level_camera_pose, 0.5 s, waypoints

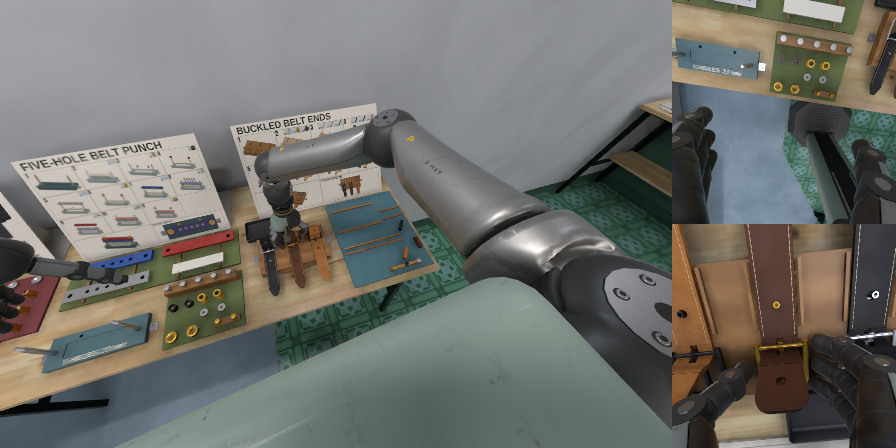R -156 662 417, -1 100 -3, -96 -2 -28, 53, tips 0 -37 145, 23 34 147, 0 34 147, -23 33 147. L -442 362 120, 0 100 0, 93 0 37, 126, tips 0 76 145, 23 -74 147, 0 -74 147, -23 -74 147. Base. Head -22 54. Camera 708, 0 81 59, 100 0 0
R461665354499600497404498472053t500500500i500500500m500500500r500500500 L390590280500600500593500537126t500500500i500500500m500500500r500500500 B500500500 E500500

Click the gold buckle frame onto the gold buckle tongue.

R462662353496600501405496470054 E501500
